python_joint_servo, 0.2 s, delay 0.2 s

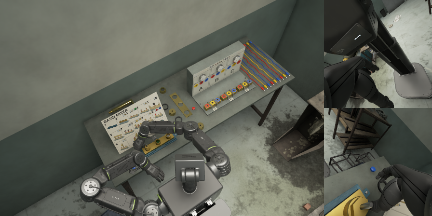R joints 68 9 -81 63 101 -66 -64, 514 73 75, -1 0 -100, -31 95 0, 55, tips 9 9 104, 20 76 105, 5 76 105, -8 34 56, -18 33 50. L joints 116 44 -118 133 136 -62 -86, 263 102 219, 1 0 -100, 89 45 1, 78, tips 12 7 104, 18 -82 106, 4 -85 105, -10 -85 102, -24 -85 87. Torso joints 789. Base. Camera -189 192 1692, 48 -22 -85, -53 -85 -8
right.servo_j([1.191, 0.157, -1.410, 1.094, 1.765, -1.149, -1.110])
right.gripper.move(0.055)
right.move_thumb(0.009, 0.009, 0.104)
right.move_index(0.020, 0.076, 0.105)
right.move_middle(0.005, 0.076, 0.105)
right.move_ring(-0.008, 0.034, 0.056)
right.move_little(-0.018, 0.033, 0.050)
left.servo_j([2.026, 0.766, -2.066, 2.329, 2.378, -1.080, -1.496])
left.gripper.move(0.078)
left.move_thumb(0.012, 0.007, 0.104)
left.move_index(0.018, -0.082, 0.106)
left.move_middle(0.004, -0.085, 0.105)
left.move_ring(-0.010, -0.085, 0.102)
left.move_little(-0.024, -0.085, 0.087)
torso.move(0.789)
base.move(0.000, 0.000, 0.000)

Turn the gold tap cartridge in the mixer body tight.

right.servo_j([1.193, 0.228, -1.426, 1.166, 1.783, -1.140, -1.110])
right.gripper.move(0.064)
right.move_thumb(0.010, -0.001, 0.104)
right.move_little(-0.018, 0.033, 0.049)
left.servo_j([2.026, 0.766, -2.067, 2.333, 2.375, -1.077, -1.494])
left.move_index(0.018, -0.085, 0.105)
left.move_little(-0.023, -0.085, 0.088)
